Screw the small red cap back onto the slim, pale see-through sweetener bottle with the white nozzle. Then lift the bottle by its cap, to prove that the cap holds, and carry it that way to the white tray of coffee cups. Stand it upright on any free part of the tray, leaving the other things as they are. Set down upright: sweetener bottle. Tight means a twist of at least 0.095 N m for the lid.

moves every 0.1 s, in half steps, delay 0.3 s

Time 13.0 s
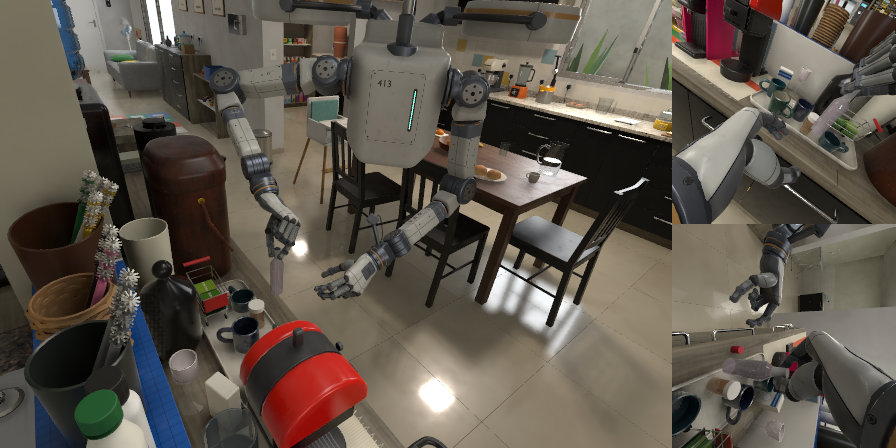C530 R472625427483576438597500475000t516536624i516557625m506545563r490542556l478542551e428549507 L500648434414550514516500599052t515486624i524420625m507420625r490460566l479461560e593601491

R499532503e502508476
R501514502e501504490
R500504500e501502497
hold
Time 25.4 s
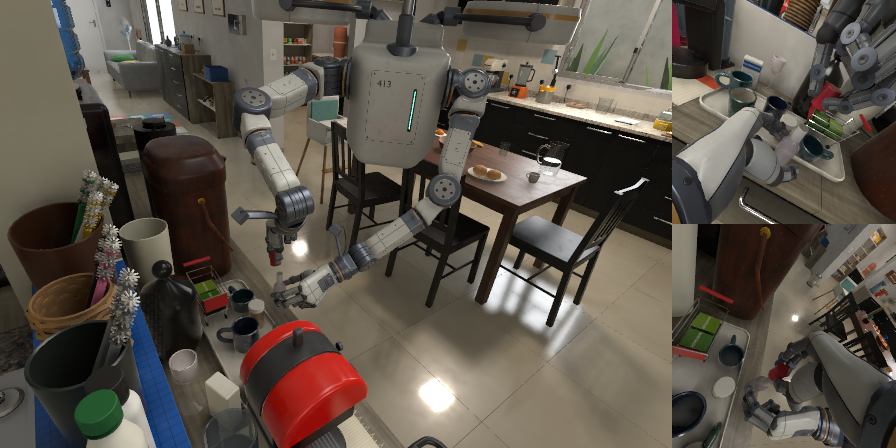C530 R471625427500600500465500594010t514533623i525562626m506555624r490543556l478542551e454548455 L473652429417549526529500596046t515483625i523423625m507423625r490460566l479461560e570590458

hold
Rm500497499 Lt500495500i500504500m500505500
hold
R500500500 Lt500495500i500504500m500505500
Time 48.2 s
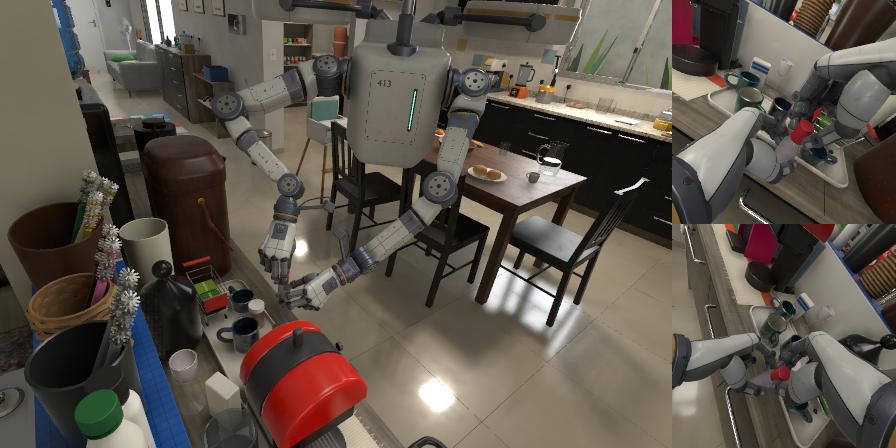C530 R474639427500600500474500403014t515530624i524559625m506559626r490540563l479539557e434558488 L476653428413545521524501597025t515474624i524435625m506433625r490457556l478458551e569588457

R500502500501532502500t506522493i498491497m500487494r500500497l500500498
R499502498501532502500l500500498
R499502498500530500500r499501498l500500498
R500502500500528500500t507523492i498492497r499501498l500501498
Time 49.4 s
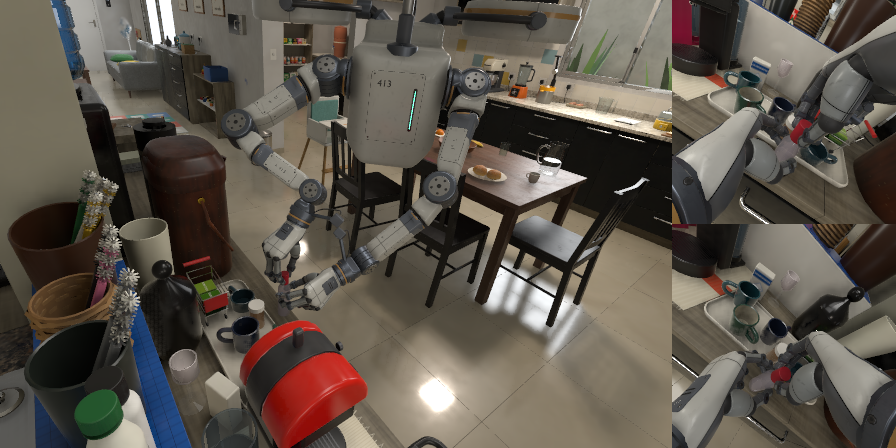C530 R474640427500600499429500430013t511530624i524558625m508559626r490542556l478542551e441567482 L476653428414545522525501597025t515474624i524434626m506433625r490457556l478458551e570588457

hold
R500500500500500500500
hold
Rt511523492r500501500 Lt502478493i498513495m500512495
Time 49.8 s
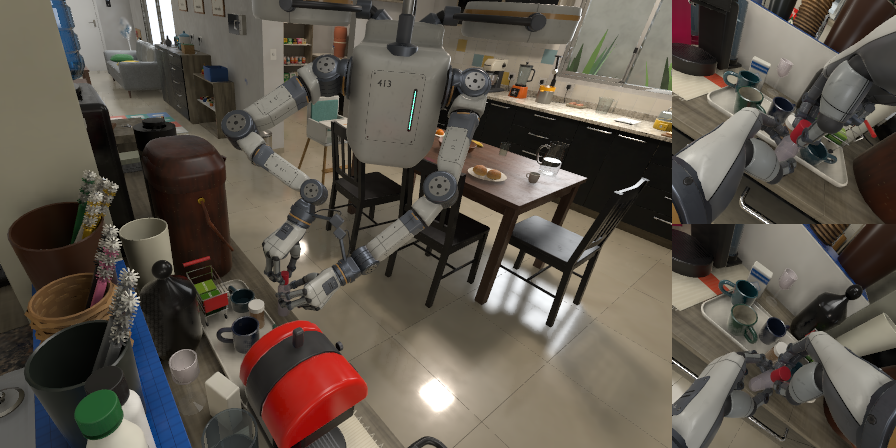C530 R474640427500600499428500430013t513530624i524558625m507559626r490542556l478542551e441567482 L476653428414545522525500597025t514473624i524434626m506433625r490457556l478458551e570588456

Lt501491498i499505498m500505498
Lt500501500i500499500m500499500
Lt500503500i500497500m500498500
Lt500505500i500496500m500496500
Rt501523492i498489496m499489494 Lt501512500i500487500m500488499r500502504l500501501
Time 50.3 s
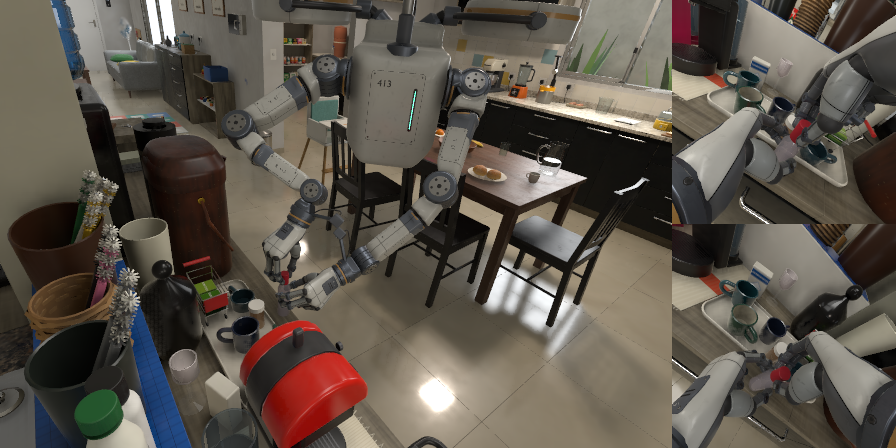C530 R474640427500600499429499430013t515530624i524559625m507558625r490543556l478542551e441567482 L476653428414545522525500597027t514474624i524433625m506431626r490457556l478458551e570588456

Rt497522492i498488495m499491495 Lt501510501i500489500r500501503l501503503
Rt495520494i498488496m499492496 Lm500494500r500502507l501502505
Rt494515496i499491497m499494497 Ll500501503
Lr500500504l500500502
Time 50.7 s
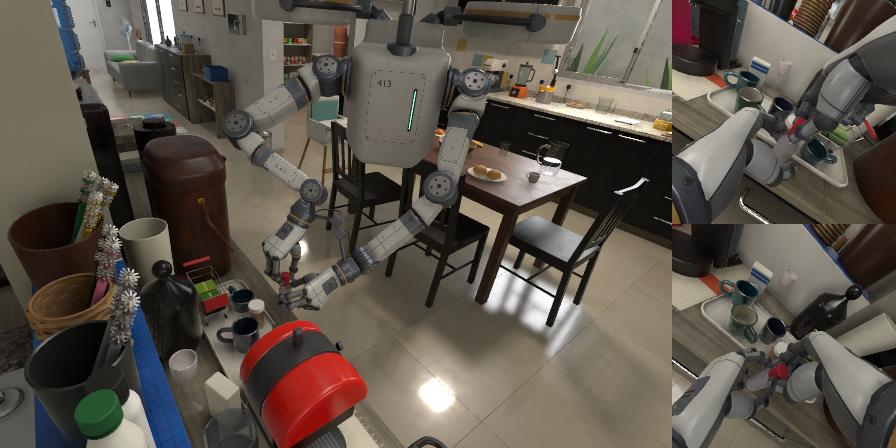C530 R474640427500600499428500430012t523531624i523561625m506555624r490543556l478542551e441567482 L476653428414545522525501597047t515484624i524422626m506421625r490458559l478460553e570588457

Rt496516495 L502500499r500500502l500500502
R500486500i499492498 L519498496r500500502
R499466498 L539494491
R499442498 L556490485r500500502l500500502
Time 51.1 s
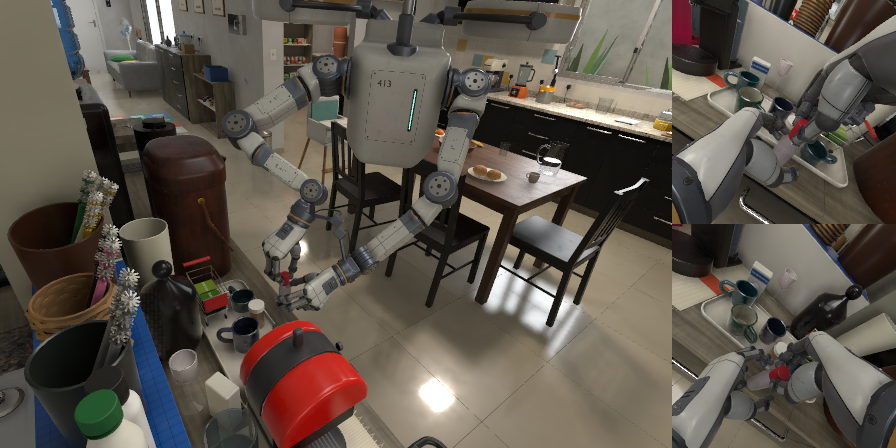C530 R474640427500600499428500430013t518530625i524560625m506556625r490543556l478542551e441567482 L476653428414545522525500597051t515486625i524420625m506420625r490459564l478461556e570588457

R499426498t499518494i498491497m500491495 L565486484r500501501
R495416484t500520493i498490496m500489494 L567480488
R488414468t500522492e489462486 L567476491e575484481
R479438441499500503500m499488494e498470473 L561478494e567480483
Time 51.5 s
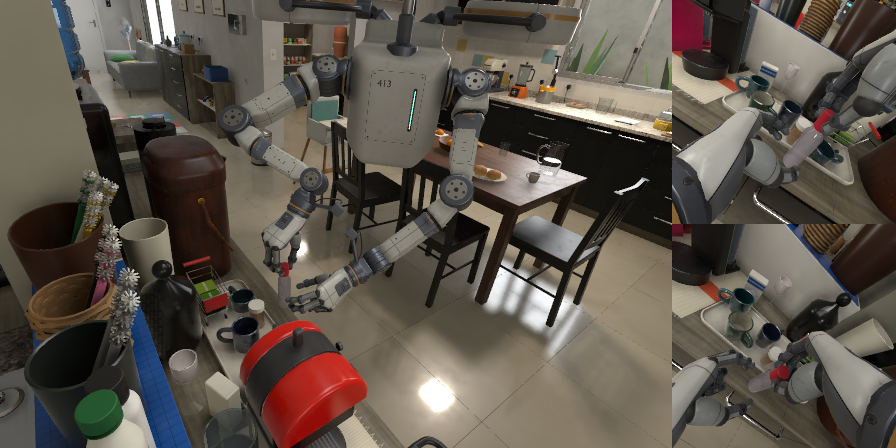C530 R474628427500600499428499430013t517530624i524560626m506557625r490543556l478542551e438563483 L487651425414546521524500597051t515486625i524420625m506420625r490459566l478461559e583588453

R471468412498500504500e512484465 L555480495e559480490
R468490400e520496460 L543482498e545484494
R466498399497500502500e524498458 L531486498
R465500398496500505500 L519492500
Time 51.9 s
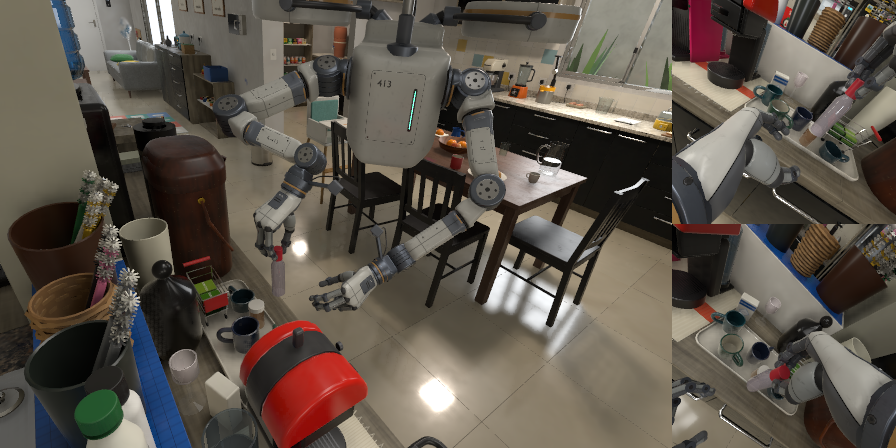C530 R470615414499600499428498430013t516531624i525560625m506558625r490543556l478542551e438557478 L501647424414546521524501597051t515486625i524420625m506420625r490460566l478461559e598585450

R465504398496500505500
R470526411 L500500500
R476554428497500502500
R486570457
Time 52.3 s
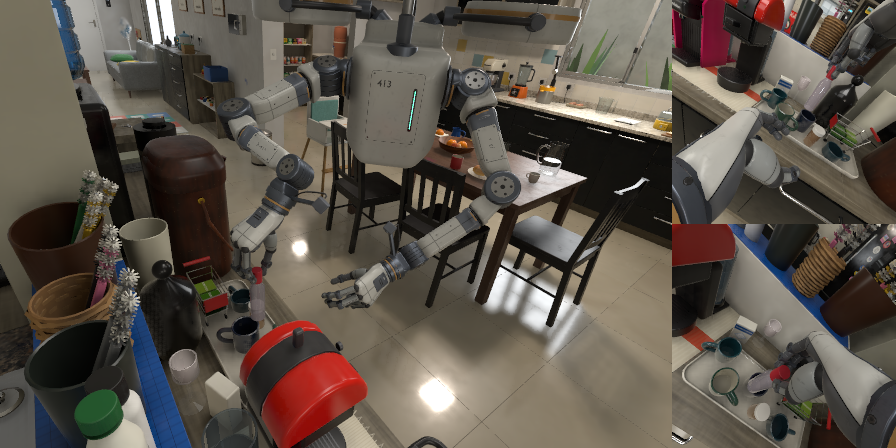C530 R462615392497600497428496430012t515531624i525560625m505558625r490543556l478542551e445557468 L506644424414545522524500597051t515486625i524420625m506420625r490460566l478461559e603583450

R495574484
R499566498e523524496
R501550502e517516497
R501528502
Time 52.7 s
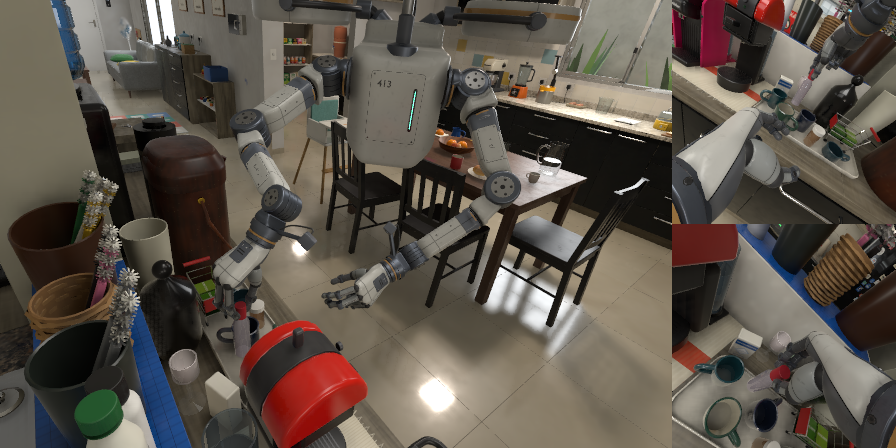C530 R459628381497600497428495431012t515531624i525560625m505558625r490543556l478542551e454563462 L506645423414545522524500597051t515486625i524420625m506420625r490460566l478461559e603583450

R501512502
hold
hold
hold
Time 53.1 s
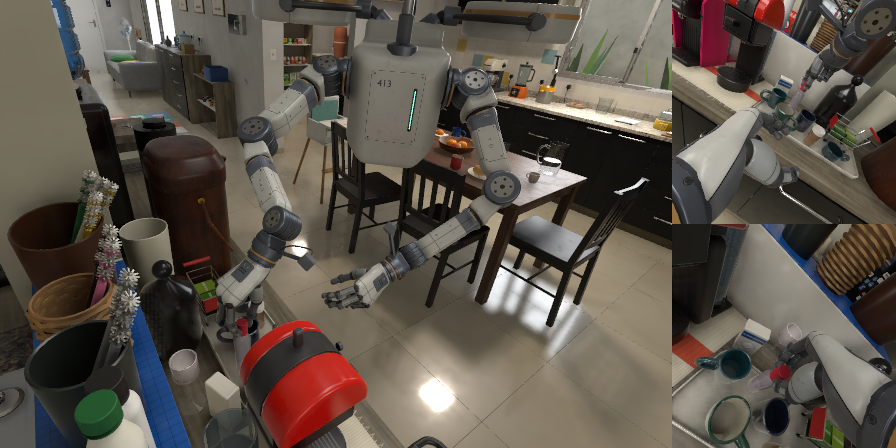C530 R459635382496600496428495431012t515531624i525560625m505558625r490543556l478542551e456565461 L505645423414545522525500597051t515486625i524420625m506420625r490460566l478461559e603583450

R500502500t501520493i497489496
R500506500
R500510500
R500510500
R500510500
